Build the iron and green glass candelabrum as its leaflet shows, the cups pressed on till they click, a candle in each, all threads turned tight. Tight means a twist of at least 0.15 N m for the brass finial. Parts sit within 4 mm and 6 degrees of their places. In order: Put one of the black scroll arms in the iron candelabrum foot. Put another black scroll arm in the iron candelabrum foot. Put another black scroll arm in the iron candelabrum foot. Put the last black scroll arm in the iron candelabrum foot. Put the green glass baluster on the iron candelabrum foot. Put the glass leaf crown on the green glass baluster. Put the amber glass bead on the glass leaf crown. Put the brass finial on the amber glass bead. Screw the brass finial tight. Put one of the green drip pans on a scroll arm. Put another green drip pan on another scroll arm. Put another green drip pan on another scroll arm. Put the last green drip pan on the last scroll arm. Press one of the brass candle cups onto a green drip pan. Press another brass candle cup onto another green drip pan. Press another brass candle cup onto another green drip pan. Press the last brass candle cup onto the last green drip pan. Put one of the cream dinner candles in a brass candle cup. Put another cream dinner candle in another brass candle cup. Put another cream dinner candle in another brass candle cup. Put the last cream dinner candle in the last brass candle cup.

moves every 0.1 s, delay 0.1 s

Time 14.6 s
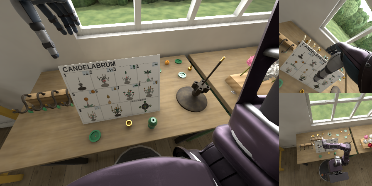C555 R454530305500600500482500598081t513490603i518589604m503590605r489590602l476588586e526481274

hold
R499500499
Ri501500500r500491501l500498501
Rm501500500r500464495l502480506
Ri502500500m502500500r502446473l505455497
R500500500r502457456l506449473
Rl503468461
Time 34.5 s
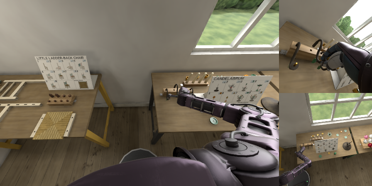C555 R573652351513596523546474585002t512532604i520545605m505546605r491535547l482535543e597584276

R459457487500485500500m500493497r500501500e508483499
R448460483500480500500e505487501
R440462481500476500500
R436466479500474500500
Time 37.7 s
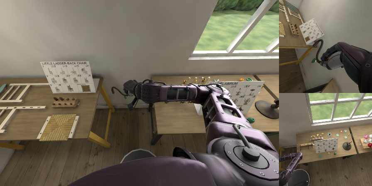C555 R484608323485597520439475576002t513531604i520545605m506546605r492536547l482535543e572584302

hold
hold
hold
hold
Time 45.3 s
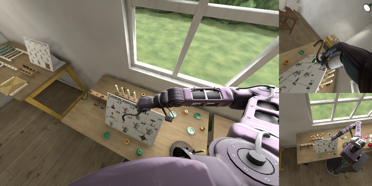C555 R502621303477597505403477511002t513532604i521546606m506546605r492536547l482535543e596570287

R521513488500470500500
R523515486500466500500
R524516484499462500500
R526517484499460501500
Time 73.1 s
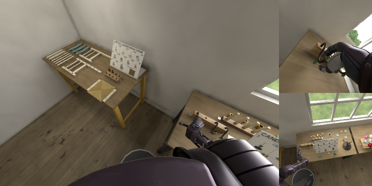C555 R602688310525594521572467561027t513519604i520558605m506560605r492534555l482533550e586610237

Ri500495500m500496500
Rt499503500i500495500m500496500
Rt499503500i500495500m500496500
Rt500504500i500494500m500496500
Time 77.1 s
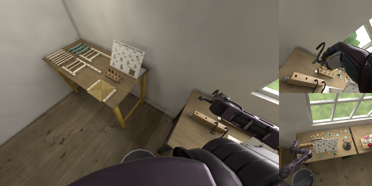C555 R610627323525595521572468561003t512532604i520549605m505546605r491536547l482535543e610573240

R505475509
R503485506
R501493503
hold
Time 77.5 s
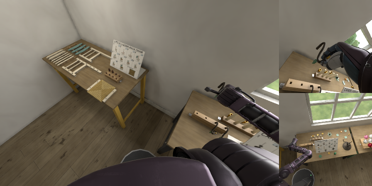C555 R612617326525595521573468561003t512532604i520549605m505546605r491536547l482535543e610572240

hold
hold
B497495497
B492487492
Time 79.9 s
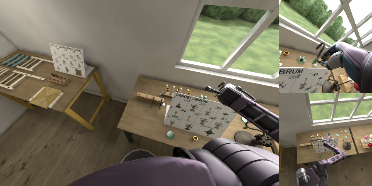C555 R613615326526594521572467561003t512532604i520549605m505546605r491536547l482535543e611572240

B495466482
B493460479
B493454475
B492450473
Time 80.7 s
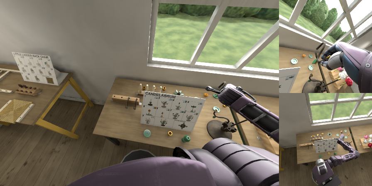C555 R613616326525595521573468561003t512532604i520549605m505546605r491536547l482535543e607572241

B491446470
B491448471
B492451473
B493456476
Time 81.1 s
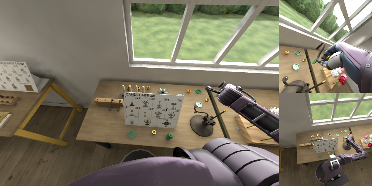C555 R613616326525595521573468561003t512532604i520549605m505546605r491536547l482535543e607572241

B494461479
B495468483
B496476487
B498483491
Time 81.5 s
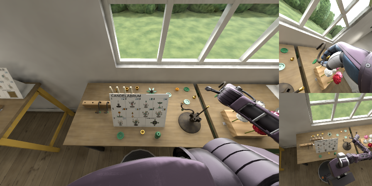C555 R612616326525595521573468561003t512532604i520549605m505546605r491536547l482535543e607572240

B499491495
hold
hold
hold
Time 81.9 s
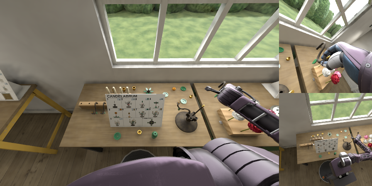C555 R612616326525595521573467561003t512532604i520549605m505546605r491536547l482535543e610572240

hold
hold
R500492496500498500500
R499484488500494500500
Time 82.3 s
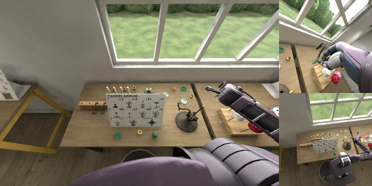C555 R613616326525595521572467561003t512532604i520549605m505546605r491536547l482535543e610572240

R499481471500488501500e487520450
R502485454500482501500e474530428
R504496440499475500500e461528413
R506506436499471500500e455514415
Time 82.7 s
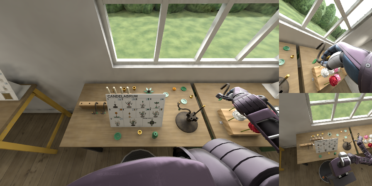C555 R613610314519595524561469573003t512532604i520549605m505546605r491536547l482535543e605579223

R506514443500470499500e461495430
R506519452500472500500e468490448
R506524462500474500500e477494468
R508532469499473500500e483505485
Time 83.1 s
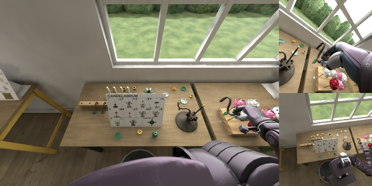C555 R615616294510595528529470591003t512532604i520549605m505546605r491536547l482535543e591580197

R509538475499473500500e486522500
R508546484500470500500e491536517
R506554499500467500500e503540536
R505557514500467499500
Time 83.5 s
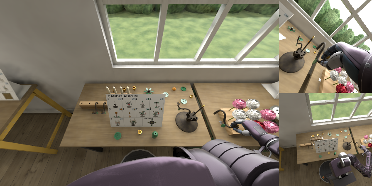C555 R619632284499596529495471595003t512532604i520549605m505546605r491536547l482535543e584587195

R505555526499470499500
R504546529499476499500
R503537525499482499500
R501528518500488499500
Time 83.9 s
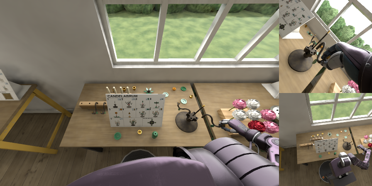C555 R621652293489596527460471587003t512532604i520549605m505546605r491536547l482535543e590598215

R500521512500492499500
R499513507499495499500
R499506503
hold
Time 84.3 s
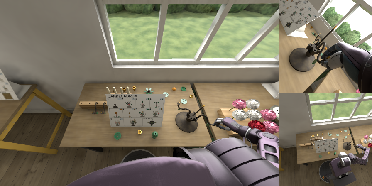C555 R621660297487596525451472583003t512532604i520549605m505546605r491536547l482535543e593601229

hold
hold
hold
hold
hold
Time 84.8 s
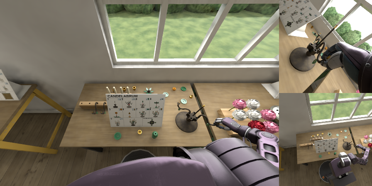C555 R622660297487596525451472583003t512532604i520549605m505546605r491536547l482535543e593601229

hold
hold
R498498501
hold
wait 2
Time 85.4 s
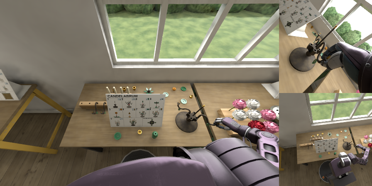C555 R621660297487596525451472583003t512532604i520549605m505546605r491536547l482535543e593601229

R497502500501502500500
R496505500502503500500
R496506500
R497505500i499494498
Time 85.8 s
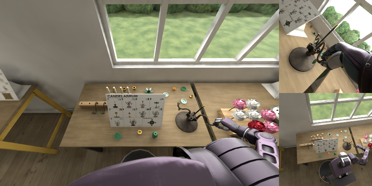C555 R621661297488596526453471584003t512532604i520549605m505546605r491536547l482535543e592602228

R498504500
R499504500
R499504500
R499504500
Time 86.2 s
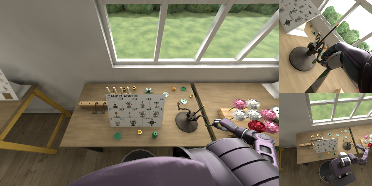C555 R621663297488596527454471584002t512532604i520548604m505546605r491536547l482535543e591603229

R499504500
R499504500
R498505501
R498505501
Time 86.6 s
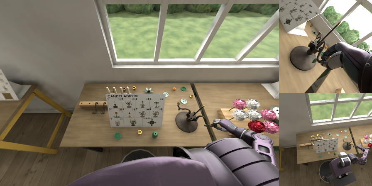C555 R621665297488596527454471584002t512532604i520548604m505546605r491536547l482535543e591604231

R497503501
hold
R498499501
hold
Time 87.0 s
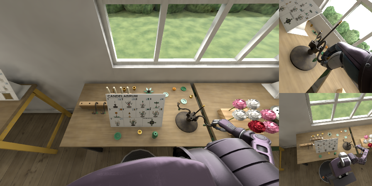C555 R621666297488596527454471584002t512532604i520547604m505546605r491536547l482535543e591604232

hold
R499493501
R498486500
R498483500
R498484500
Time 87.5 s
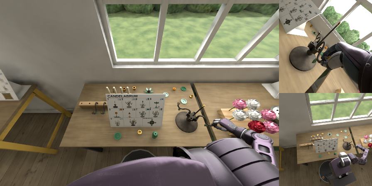C555 R620663297488596527453471584002t512532604i520547604m505546605r491536547l482535543e591604230

R499489501
hold
hold
hold
R498499500
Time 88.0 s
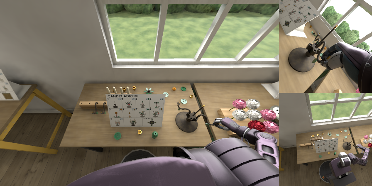C555 R621660298488596527453471584002t512532604i520547604m505546605r491536547l482535543e592602228

hold
hold
hold
R499500500500501499500
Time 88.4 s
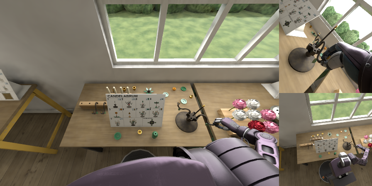C555 R620660297488596527453471584002t512532604i520547604m505546605r491536547l482535543e592602228

R500502500500502497500
R500503499500503497500
R499503499500503497500
R498502499
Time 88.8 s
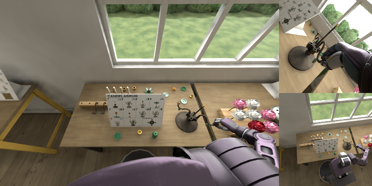C555 R621661297492596527455472585002t512532604i520547604m505546605r491536547l482535543e591603227

R498502500
R499502501
R499503501
R499502501
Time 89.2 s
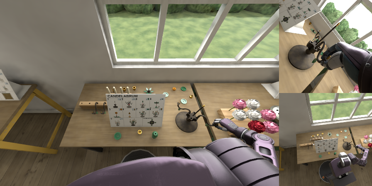C555 R621663297493596527456473585002t512532604i520547604m505546605r491536547l482535543e590604226

R499502500
R499502500
R499503500
R499504500
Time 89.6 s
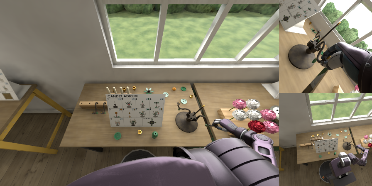C555 R621664297493596527456473585002t512532604i520547604m505546605r491536547l482535543e590604227

R499504500
R498505500
R498505501
R498503501
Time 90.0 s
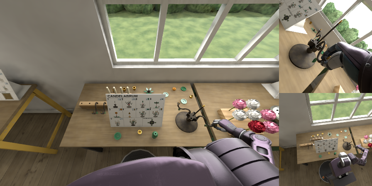C555 R621666297493596527456473585002t512532604i520547604m505546605r491536547l482535543e590605228

R498500501
R498499501
hold
hold
R498502500
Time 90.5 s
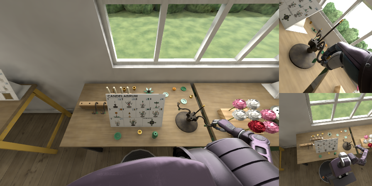C555 R621667297493596527456473585002t512532604i520547604m505546605r491536547l482535543e589605229

R498505500
R498509500
R499509501
R499508501t502512496i498495498
